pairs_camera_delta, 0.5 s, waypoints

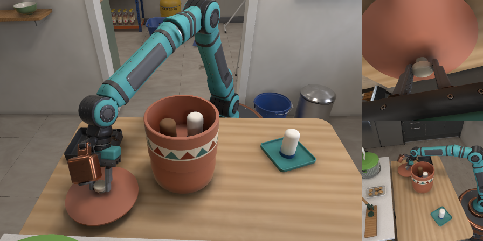R -236 192 814, -4 98 21, 99 7 -14, 37. Camera 705, -3 -79 -61

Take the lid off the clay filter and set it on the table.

position x=+1 y=+18 z=+15 rotation rx=+0.0 ry=+0.1 rz=+0.0 grip=-37
